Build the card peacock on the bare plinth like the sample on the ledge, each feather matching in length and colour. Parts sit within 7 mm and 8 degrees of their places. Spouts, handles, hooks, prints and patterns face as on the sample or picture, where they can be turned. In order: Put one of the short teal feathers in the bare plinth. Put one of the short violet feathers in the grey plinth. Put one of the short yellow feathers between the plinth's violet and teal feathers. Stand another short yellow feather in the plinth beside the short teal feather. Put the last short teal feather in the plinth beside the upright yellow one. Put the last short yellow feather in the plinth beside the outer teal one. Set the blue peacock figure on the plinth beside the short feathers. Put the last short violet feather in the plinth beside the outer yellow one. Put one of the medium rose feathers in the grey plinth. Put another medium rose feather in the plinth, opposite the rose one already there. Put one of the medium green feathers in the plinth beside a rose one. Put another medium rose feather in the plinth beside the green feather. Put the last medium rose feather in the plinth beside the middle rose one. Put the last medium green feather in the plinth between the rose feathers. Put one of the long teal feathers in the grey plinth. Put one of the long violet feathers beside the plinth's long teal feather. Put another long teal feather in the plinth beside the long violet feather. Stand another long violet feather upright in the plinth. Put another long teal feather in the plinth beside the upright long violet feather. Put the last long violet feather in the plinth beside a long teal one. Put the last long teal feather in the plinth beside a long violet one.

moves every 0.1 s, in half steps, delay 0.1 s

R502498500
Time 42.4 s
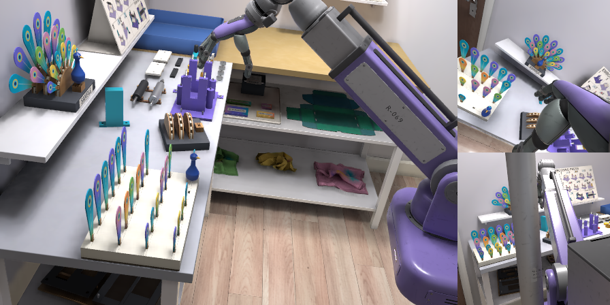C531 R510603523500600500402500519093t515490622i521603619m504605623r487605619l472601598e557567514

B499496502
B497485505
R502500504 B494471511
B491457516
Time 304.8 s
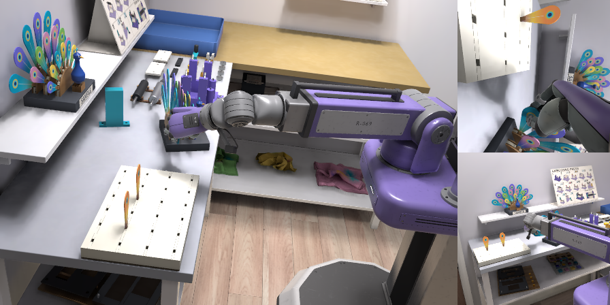C531 R485657531480566572404502471000t514541622i524554621m505553623r492528565l484531556e545622513

Rt500499500i500501500r499500500
R502502502m500501500r499500500
Rt500499500i500501501m500501500r500500499
R502502500i500502501m500501500r500500499
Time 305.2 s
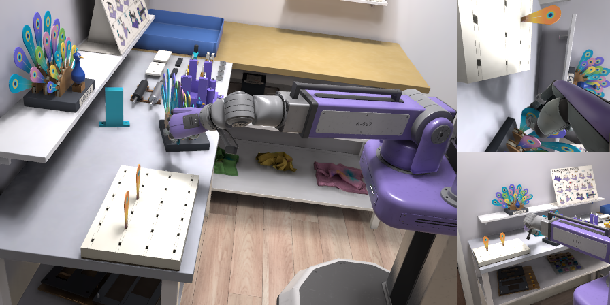C531 R485657531480566572404502471001t514539622i524555621m506554623r492528565l483531556e545622512

Rt500495500i500505501m500505500r501500500l500500501
R502498500t500493500i500507502m500507500r500500503l499500505
R502482494t500495500r499502507l500499507
R504466486m501504500r499502508l499501509
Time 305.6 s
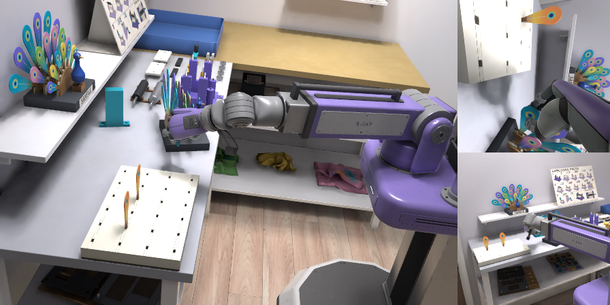C531 R485656530480566572404502472013t514533622i524561623m506561623r492529569l483530560e545622512

R509448480t501500500l500501505
R513432478t501499500i500501500r500500504l500501503
R522416483t501496500i500504500m500504500r500501503l500501502
R532402489t500492500i500507500m500508500r500501503l500501502
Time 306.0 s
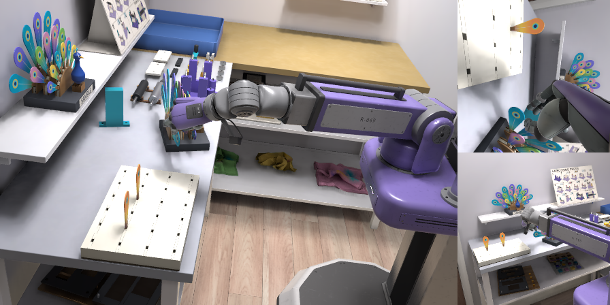C531 R487646526480566572404502471015t515532622i524563623m507563623r492530575l482531565e546615509

R540400497t500490500i500511500m500510500l500501505
R540408503t500489500i500512500m500511500
R536424505t500489500i500512499m500511500r500500501
R530446505t500490500i500509499m500510500
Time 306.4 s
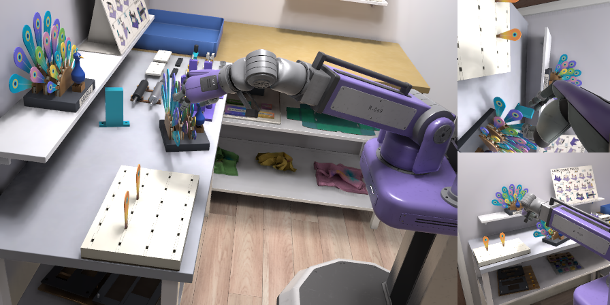C531 R495625525480567572404502471042t515519622i524577624m506576623r492531578l482532570e553597508

R520476505
R512496504
R506504504
hold
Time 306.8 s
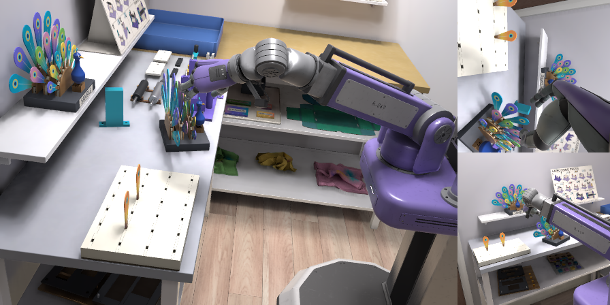C531 R498622526480566572404502471054t515513622i524582623m507582623r492531579l482532570e556594508

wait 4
R500500502
hold
R500500502
hold
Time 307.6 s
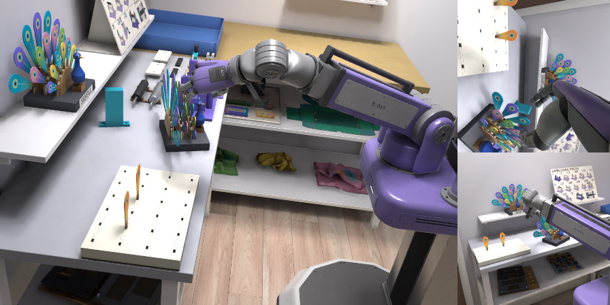C531 R498623526480566572404502471055t515513622i524582623m507583623r492531579l482532570e556595508

hold
hold
hold
hold
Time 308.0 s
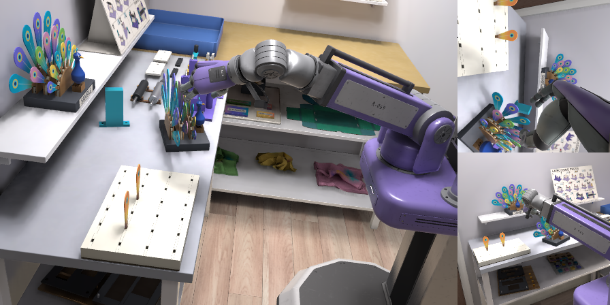C531 R498623526480566572404502471055t515513622i524582623m507583623r492531579l482532570e556595508

hold
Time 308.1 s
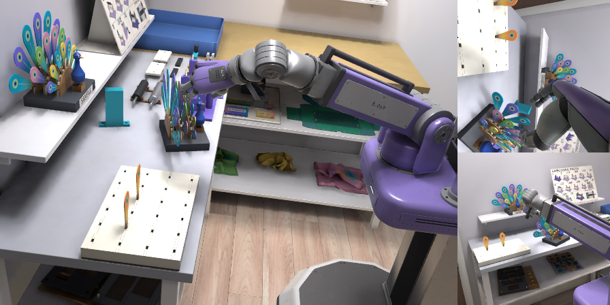C531 R498623526480566572404502471055t515513622i524582623m507583623r492531579l482532570e556595508

hold
hold
hold
hold
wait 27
done
